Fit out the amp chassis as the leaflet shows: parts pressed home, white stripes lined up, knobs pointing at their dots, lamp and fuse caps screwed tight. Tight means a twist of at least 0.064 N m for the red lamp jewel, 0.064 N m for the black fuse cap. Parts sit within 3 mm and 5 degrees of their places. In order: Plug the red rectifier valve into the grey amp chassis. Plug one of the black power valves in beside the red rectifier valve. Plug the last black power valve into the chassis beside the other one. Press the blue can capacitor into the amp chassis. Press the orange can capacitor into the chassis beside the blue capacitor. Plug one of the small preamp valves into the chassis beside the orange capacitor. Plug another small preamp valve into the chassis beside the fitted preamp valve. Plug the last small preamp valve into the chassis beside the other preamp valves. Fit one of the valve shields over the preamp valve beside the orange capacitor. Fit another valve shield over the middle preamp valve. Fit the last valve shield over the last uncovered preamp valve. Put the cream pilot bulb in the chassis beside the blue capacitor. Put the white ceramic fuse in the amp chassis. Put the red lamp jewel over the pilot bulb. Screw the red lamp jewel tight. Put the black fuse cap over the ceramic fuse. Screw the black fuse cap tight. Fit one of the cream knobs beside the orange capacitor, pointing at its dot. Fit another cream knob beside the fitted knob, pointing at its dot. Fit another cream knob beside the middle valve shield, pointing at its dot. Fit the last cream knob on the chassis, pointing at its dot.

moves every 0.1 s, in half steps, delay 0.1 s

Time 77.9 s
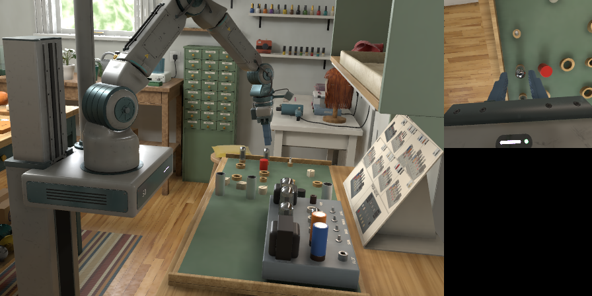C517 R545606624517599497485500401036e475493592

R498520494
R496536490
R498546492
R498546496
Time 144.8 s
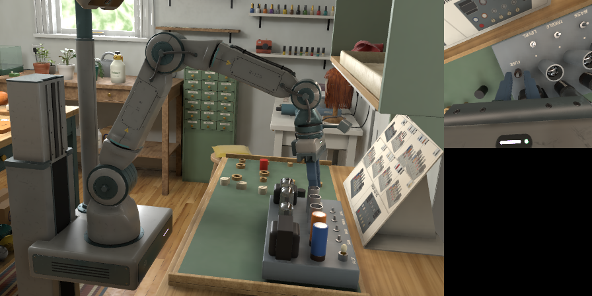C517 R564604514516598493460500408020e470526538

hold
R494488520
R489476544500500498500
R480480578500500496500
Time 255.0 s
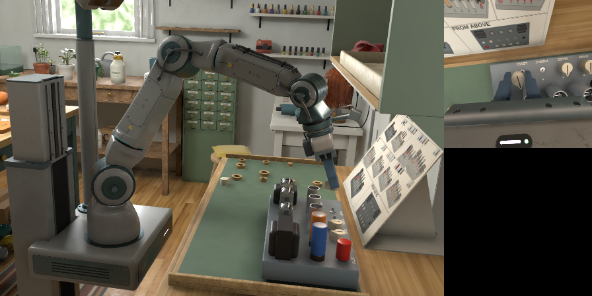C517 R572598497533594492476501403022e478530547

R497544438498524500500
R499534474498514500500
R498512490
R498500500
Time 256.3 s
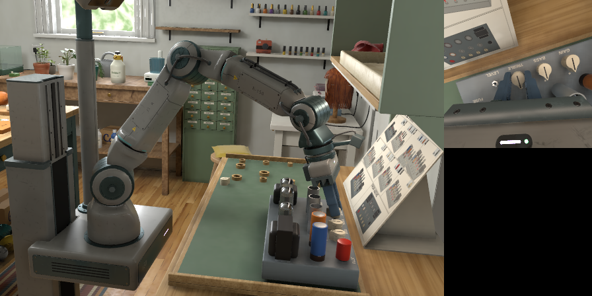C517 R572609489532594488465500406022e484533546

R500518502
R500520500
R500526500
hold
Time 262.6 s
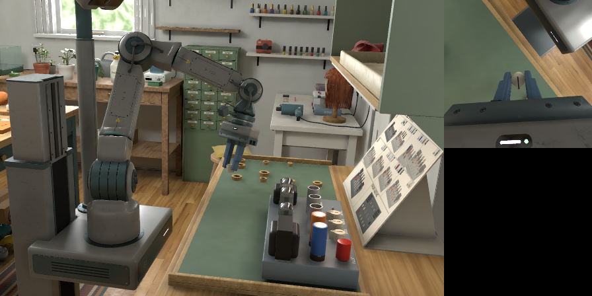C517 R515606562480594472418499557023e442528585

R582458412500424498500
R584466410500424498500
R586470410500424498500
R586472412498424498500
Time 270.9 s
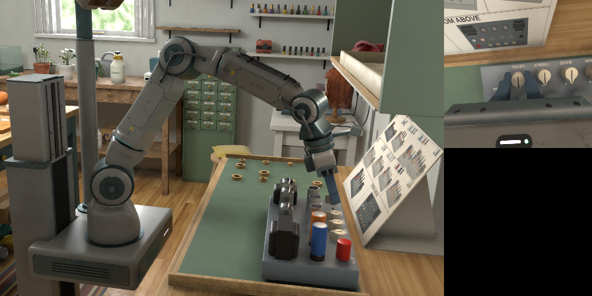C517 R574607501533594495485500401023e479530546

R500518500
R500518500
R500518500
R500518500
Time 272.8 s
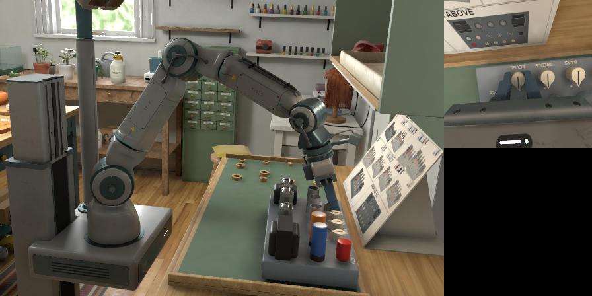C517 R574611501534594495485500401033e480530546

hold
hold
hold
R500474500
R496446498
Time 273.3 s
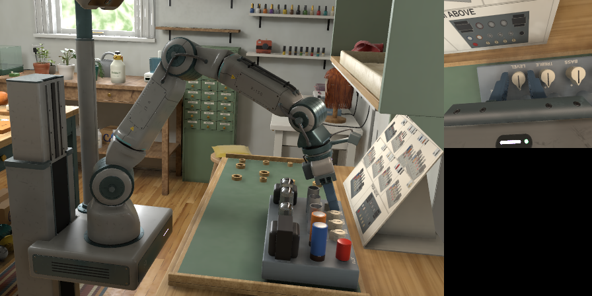C517 R573610501534594495485500401033e479530546

R478422494500500502500
R458416489500500506540
R436418481500500508540
R421426478502500510540
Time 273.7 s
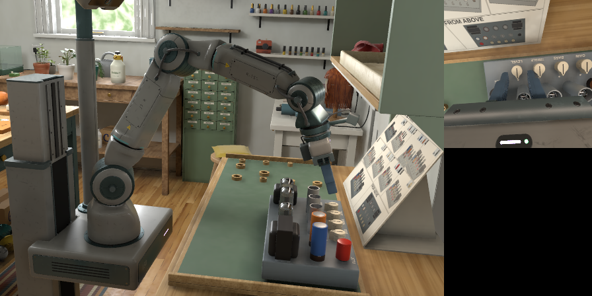C517 R568595500532595495485500401060e471526545

R413432476502500510537
R411434476502500510500
R409436476502500510500
R413438476500500510500
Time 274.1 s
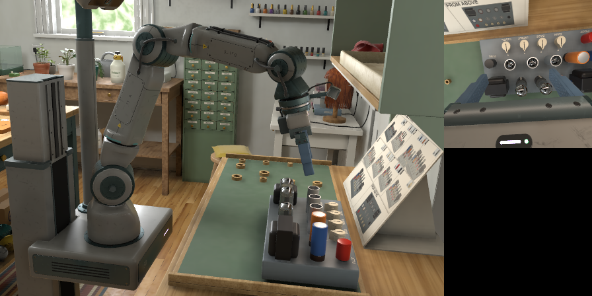C517 R550580495526597496485500401110e457521541

R426448480500500508500
R444460485500500506500
R470480491
R490494496
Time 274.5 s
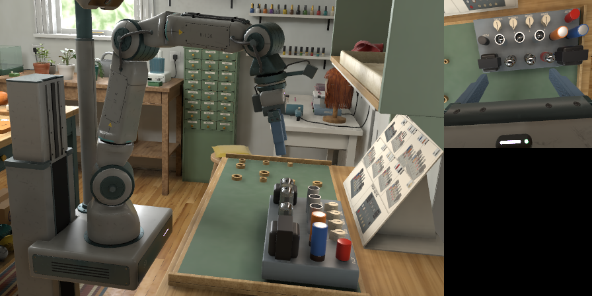C517 R536570491522598496485500401110e448519539

R500500500502500502500
hold
R500500500
hold
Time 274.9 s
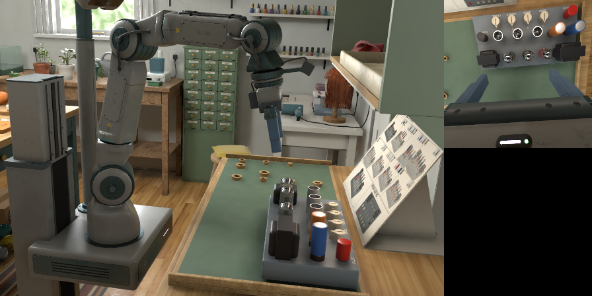C517 R536570491521598497485500401110e449519539

hold
hold
hold
hold
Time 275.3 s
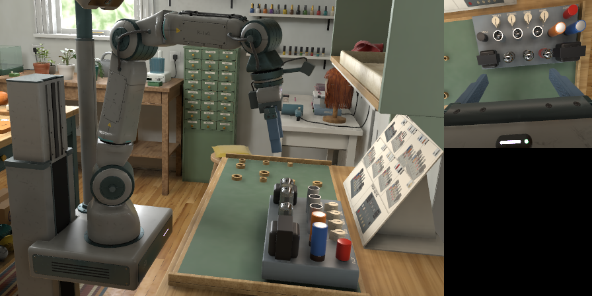C517 R536570491521598497485500401110e449519539

hold
hold
hold
hold
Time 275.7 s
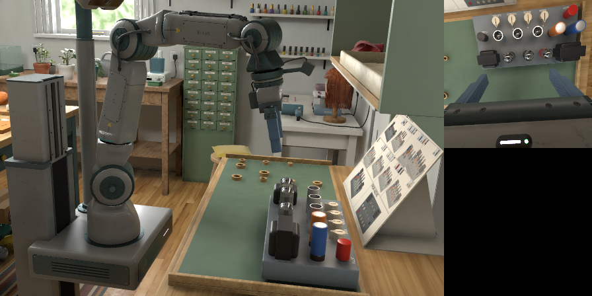C517 R536570491521598497485500401110e449519539

done
